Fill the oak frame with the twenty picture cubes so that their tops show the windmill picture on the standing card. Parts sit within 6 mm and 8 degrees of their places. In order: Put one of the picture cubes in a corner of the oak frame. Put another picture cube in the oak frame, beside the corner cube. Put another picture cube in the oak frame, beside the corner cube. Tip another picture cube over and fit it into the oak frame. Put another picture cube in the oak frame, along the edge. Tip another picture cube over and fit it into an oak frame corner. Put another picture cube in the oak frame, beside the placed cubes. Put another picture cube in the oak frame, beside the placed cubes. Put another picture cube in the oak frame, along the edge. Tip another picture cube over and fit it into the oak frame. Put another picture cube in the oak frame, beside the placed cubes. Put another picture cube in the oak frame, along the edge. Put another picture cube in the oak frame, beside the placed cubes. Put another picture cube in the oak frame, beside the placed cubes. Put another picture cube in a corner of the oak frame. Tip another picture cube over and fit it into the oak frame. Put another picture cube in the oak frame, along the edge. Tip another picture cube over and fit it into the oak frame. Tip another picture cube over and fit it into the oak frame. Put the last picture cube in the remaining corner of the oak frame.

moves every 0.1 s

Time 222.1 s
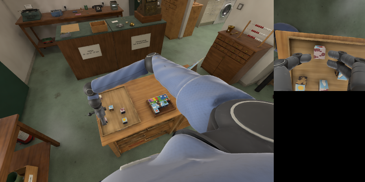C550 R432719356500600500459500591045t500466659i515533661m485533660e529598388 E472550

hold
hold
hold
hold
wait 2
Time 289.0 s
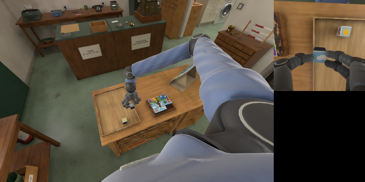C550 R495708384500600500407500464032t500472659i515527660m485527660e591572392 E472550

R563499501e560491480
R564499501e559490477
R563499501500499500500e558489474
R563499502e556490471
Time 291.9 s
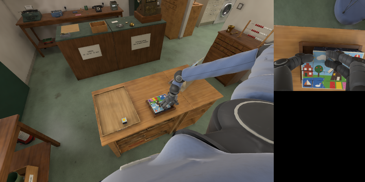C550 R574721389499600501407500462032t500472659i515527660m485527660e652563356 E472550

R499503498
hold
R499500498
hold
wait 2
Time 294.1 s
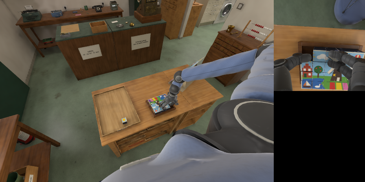C550 R574720389499600501407500462047t500466659i515536661m485535660e652563356 E472550

R496481497i500498500m500498500
R490477495i500497499
R479482492e493496508
R467490488i500498499
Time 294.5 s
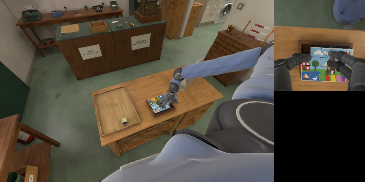C550 R569713387499600501407500462045t500466659i515534660m485534660e652561357 E472550

R454495485499501499500m500499500
R445498481
R440499479e459513533
R438499478500501500500e455511534
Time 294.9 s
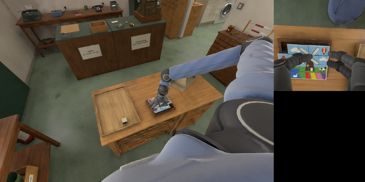C550 R547712380500600500407500463045t500466659i515533660m485533660e637566369 E472550

R439498478
R439498478
R438499478e446515528
R439499479500501500500e441514526
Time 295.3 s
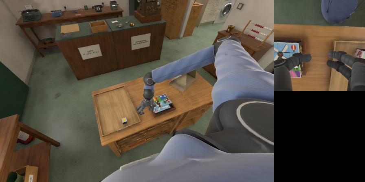C550 R520712370500600501407500464044t500466659i515533660m485533660e613572383 E472550

R439498479e441513523
R438499478e439515519
R439503479500501500500e439517515
R444508480e443517511
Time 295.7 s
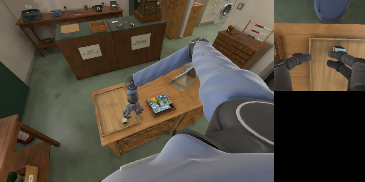C550 R493713361500600501406500466044t500466659i515533660m485533660e585579392 E472550

R454512483e452516506
R465514487
R478510491500500501500
R489505495
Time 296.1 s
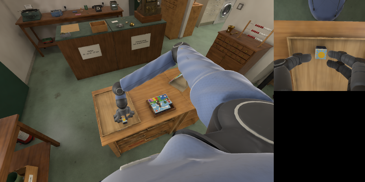C550 R477718356500600500406500466044t500466659i515533660m485533660e567585394 E472550

R496502498
hold
R499499498
hold
hold
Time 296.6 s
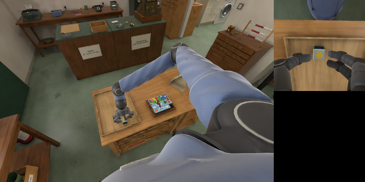C550 R476719355500600500406500466044t500466659i515533660m485533660e566586394 E472550

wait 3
R500499499
hold
hold
R500500499
R501506499500501500500
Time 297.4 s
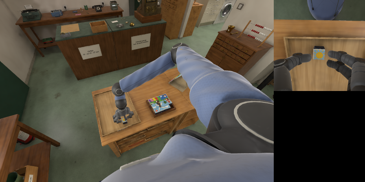C550 R476719355500600500406500466044t500466659i515533660m485533660e566587394 E472550

R501513500
R501512500
R500506500500500499500
R500502499
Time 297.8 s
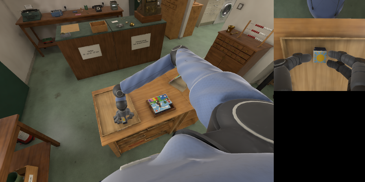C550 R476724356500600500406500467044t500466659i515533660m485533660e566590393 E472550

hold
hold
hold
Rt500510500i500492500m500491500
Rt500512500i500488500m500488500
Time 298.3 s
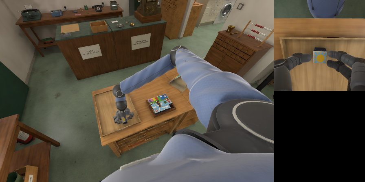C550 R476725356500600500406500467042t500467659i515532660m485532660e566590393 E472550

Rt500501499i500499500m500500499
Rt500501498i500500499m500500499
Rt500502497
Rt500503499i500498499m500497499
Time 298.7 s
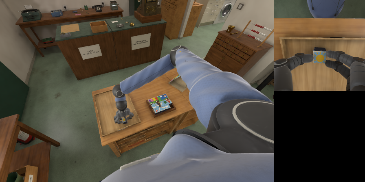C550 R476725356500600500406500467034t500472658i515528660m485528660e566590393 E472550

Rt500503499
Rt500503499i500497499
Rt500504498i500497499m500497499
Rt500505498m500496499
R499496499i500496499
R500491499t500506498
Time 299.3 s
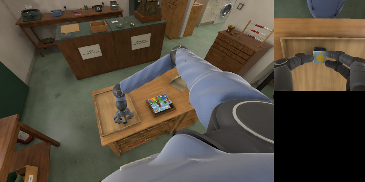C550 R476724356500600500406500467032t500473658i515527660m485527660e566589393 E472550

R504482500m500495499e508488503
R511472502e517480504
R522468506i500495498e530476503
R535472510500500500500e544477499
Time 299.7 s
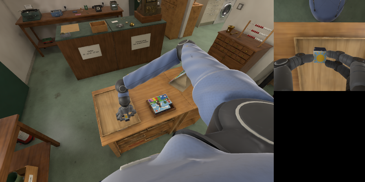C550 R484712358500600500406500467032t500473658i515528660m485527660e573582394 E472550

R546480514500499500500e555479494
R555489517e563483488
R559496518e564488482
R560499518e564488478
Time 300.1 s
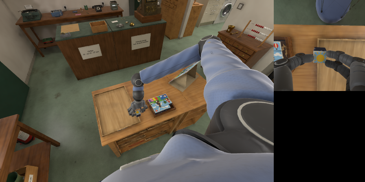C550 R508708366500600500406500466032t500473658i515528660m485527660e599574389 E472550

R559499519500499500500e563486475
R560499519e561487471
R560499518500499499500e558486470
R560498518e554486468
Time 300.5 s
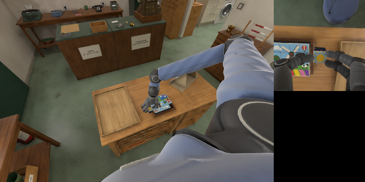C550 R535709375500600500407500464032t500473658i515528660m485527660e626568377 E472550

R560498519e552486466
R560499518501499500500e548485465
R561499519
R559498519
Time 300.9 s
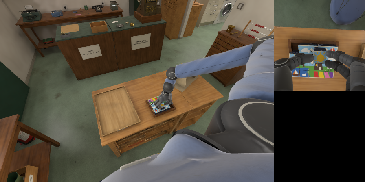C550 R562709384500600500407500463032t500473658i515528660m485527660e647561362 E472550

R556498517
R549498515500499500500
R538499512
R526501507
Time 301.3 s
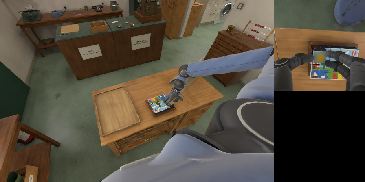C550 R582709391499600500407499463032t500473658i515528660m485527660e658558349 E472550

R514501503501500499500
R505501501
hold
hold
hold
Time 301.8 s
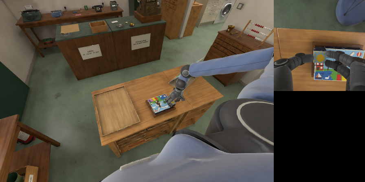C550 R585710392500600500407500463032t500473658i515528660m485527660e660558348 E472550

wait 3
R499498499
hold
R499498499
hold
hold
R500503499500500501500
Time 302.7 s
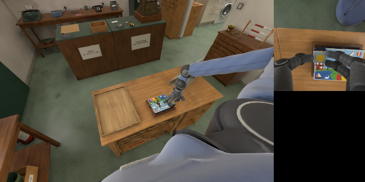C550 R584710392500600500407500463032t500473658i515528660m485527660e660558348 E472550

R502508499
R501511499
R499512498
R498510499
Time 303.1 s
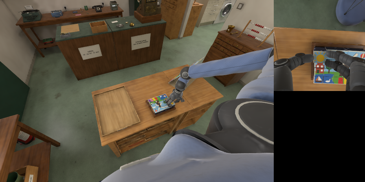C550 R585715392499600500407499463032t500473658i515528660m485527660e658559349 E472550

R497506501
R497504500e494500507
R498504499e496500505
R499504499
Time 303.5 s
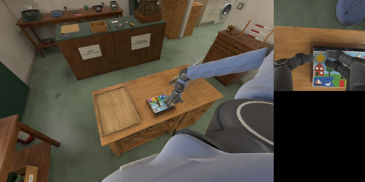C550 R584718393499600500407499463032t500473658i515528660m485527660e657560352 E472550

R500507498
R499505499
R499502499
R499500499
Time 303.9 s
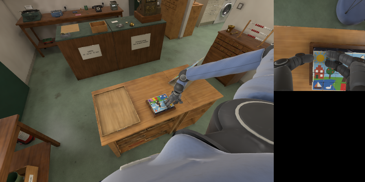C550 R584721392499600500407499463032t500473658i515528660m485527660e655561353 E472550

hold
R500499499
hold
Rt500505498i500497499m500496498
Rt500502500i500499500m500499500
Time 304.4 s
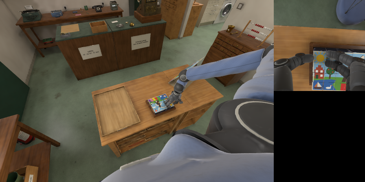C550 R584721393499600500407499463032t500473659i515527660m485527660e656561353 E472550

Rt500499500i500501500m500501500
Rt500498500i500502500m500502500
Rt500496500i500504500m500504500
Rt500495500i500505500m500505500
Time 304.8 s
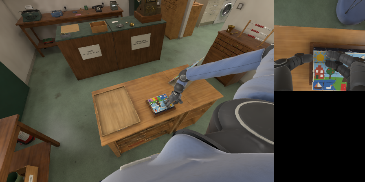C550 R584721393499600500407499463036t500470659i515529659m485529660e655561353 E472550

Ri500505501m500505501
Ri500505501m500505501
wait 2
Ri500503501m500503501
hold
R499498499
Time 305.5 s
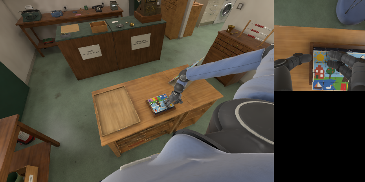C550 R584721393499600500407499463044t500467659i515534660m485534660e656561353 E472550

R499495499
R499491499i500501500
R499483499t500499500i500498500m500498500
R496475500i500497500
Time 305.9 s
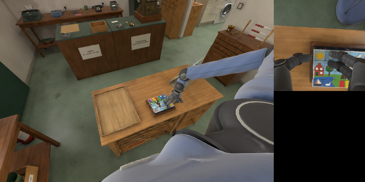C550 R584717393499600500407499463046t500467659i515535660m485535661e657560351 E472550

R489466504499500499500
R482458510497500498500
R472452515496500498500e486491517
R465448520495500498500e478490525
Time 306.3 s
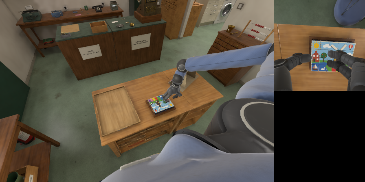C550 R576700397500600498407499463044t500466659i515532660m485533661e655556353 E472550

R461449523494500497500
R460455522494500497500
R465464519495500497500
R471471515496500498500
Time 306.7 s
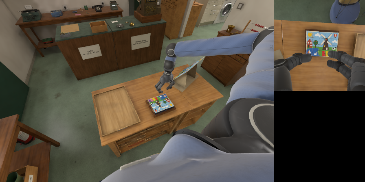C550 R560681406503599490407500463044t500466659i515532660m485533661e644552365 E472550

R480479510497500498500
R489488505
R495494501e491494508
R498497499499500500500e495492504
